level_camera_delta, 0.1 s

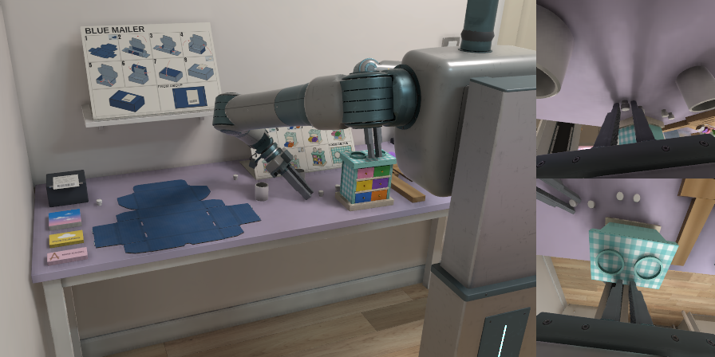R 341 579 1554, 12 93 -36, 95 0 32, 14. L 143 745 1611, 68 71 -20, 28 0 96, 23. Base. Camera 762, 1 39 92, 100 -1 0

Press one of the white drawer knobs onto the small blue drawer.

R500500500 L500500500500500500477 B500500500
